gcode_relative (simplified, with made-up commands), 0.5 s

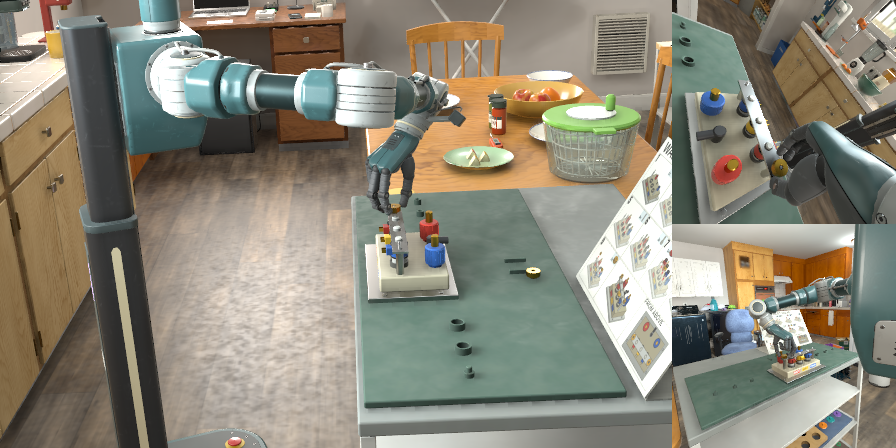R 426 -223 919, -1 1 -100, -93 -36 0, 31, tips 15 24 124, 23 70 125, 6 70 125, -10 40 66, -22 39 60. Base. Camera -216 -1800 1548, 29 88 -36, 94 -33 -5

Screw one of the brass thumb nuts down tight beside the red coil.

G91 G1 X0.3 Y0.2 Z-0.4 A-0.1 B-0.3 C20.3 S31.0
